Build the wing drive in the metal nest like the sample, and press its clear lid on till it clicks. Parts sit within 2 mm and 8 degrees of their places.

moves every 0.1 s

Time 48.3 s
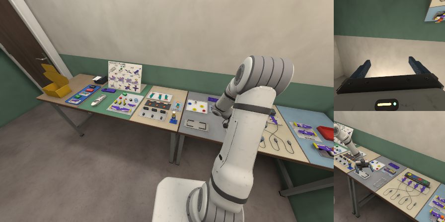C544 R619612326573507432567514573110e560532316

hold
B500500494
B500500479
B500500458
R501500499 B500500440
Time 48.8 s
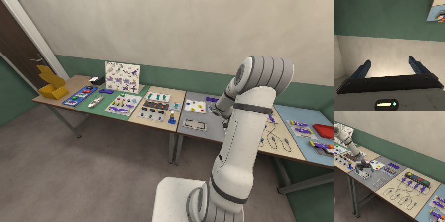C544 R619612326573507432567514573110e560532316

B500499430
R501500499 B500498430
B500497439
B501496457
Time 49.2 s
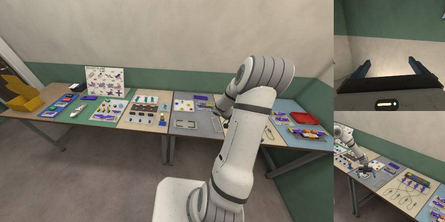C544 R619612326573507432567514573110e560532316

B504495470
R499500501 B510495473
B519494466
B528494458
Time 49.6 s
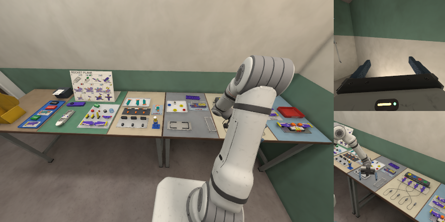C544 R619612326573507432567514573110e561532316

B535494453
B541494445
B545493437
R502501501 B547493432
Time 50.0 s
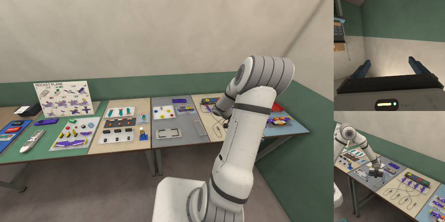C544 R619612326573507432567514573110e560532316

B547492431
B546490434
B543488440
B537488446
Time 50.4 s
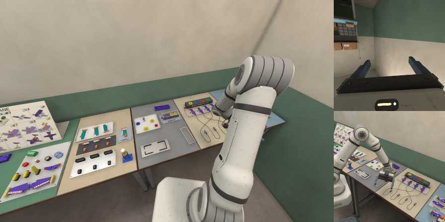C544 R619613326573507432567515573110e560532315

B532485463
B524483478
B516482490
R499499499 B509480503
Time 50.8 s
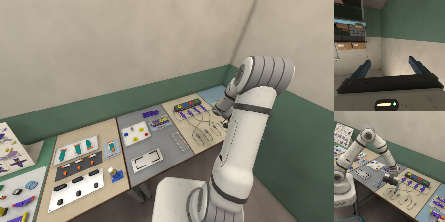C544 R619612326573507432567514573110e560532316

hold
hold
hold
hold
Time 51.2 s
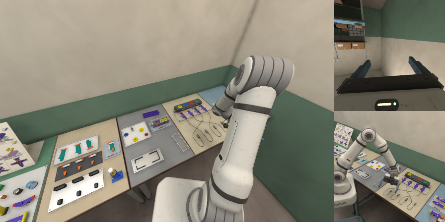C544 R619612326573507432567514573110e560532316

hold
hold
B500500500
R500504500e500505500
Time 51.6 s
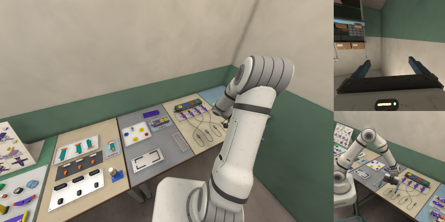C544 R619612326573507432567514573110e560532316

R500511499e500512500
R500519501e500519501
R500525501e501523503
R500526499e501524503
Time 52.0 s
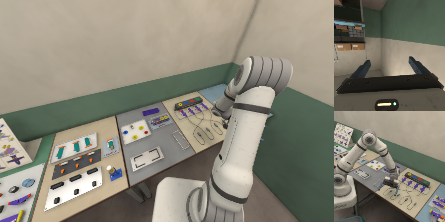C544 R619614326573507432567514573110e561532317

R500523499e500522501
R500521500e500521500
R500520500e500520499
R500520500e500521499
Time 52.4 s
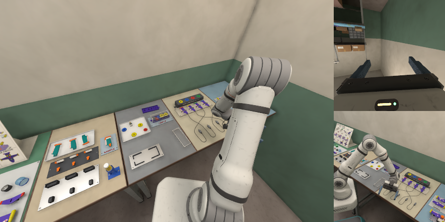C544 R619614326573507432567514573110e561532317

R500521500e500521499
R500521499e500522500
R500519499e500520498
R500513500e499516496
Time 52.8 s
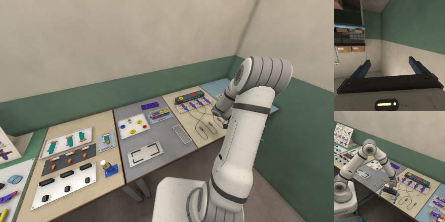C544 R619613326573507432567514573110e561532317

hold
hold
hold
hold
hold
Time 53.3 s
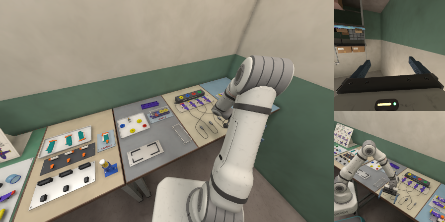C544 R619612326573507432567514573110e560532316

R497503507501500502500
R494506517502499503495
R488510529503499505500
R483514538504498508492
